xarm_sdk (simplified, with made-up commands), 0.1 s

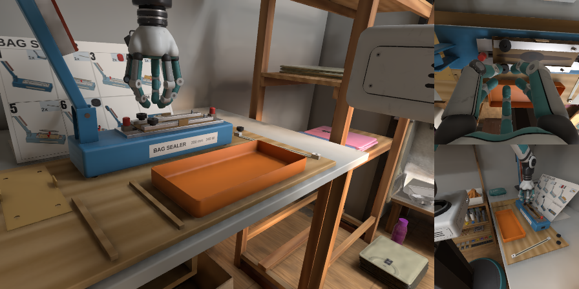R 575 227 153, 0 -1 -100, -75 -67 1, 36, tips 0 -26 146, 25 -8 146, 15 21 146, -15 21 146, -24 -8 146. Base. Camera 33 494 264, 72 -61 -33, -63 -78 6
arm.set_servo_cartesian([574.5, 227.3, 153.1, 179.7, -0.3, -48.3])
arm.set_gripper_position(192)
arm.move_thumb(0.0, -26.0, 146.5)
arm.move_index(24.7, -8.4, 146.5)
arm.move_middle(15.2, 20.6, 146.3)
arm.move_ring(-15.3, 21.0, 146.3)
arm.move_little(-24.4, -8.2, 146.5)
base.move(0.0, 0.0, 0.0)

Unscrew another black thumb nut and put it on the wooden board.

arm.set_servo_cartesian([573.4, 232.9, 151.9, 179.5, -0.2, -50.2])
arm.set_gripper_position(194)
arm.move_thumb(0.0, -25.5, 146.9)
arm.move_index(24.9, -8.5, 146.5)
arm.move_middle(15.4, 20.8, 146.4)
arm.move_ring(-14.8, 21.1, 146.7)
arm.move_little(-24.7, -8.4, 146.6)
base.move(0.0, 0.1, 0.0)
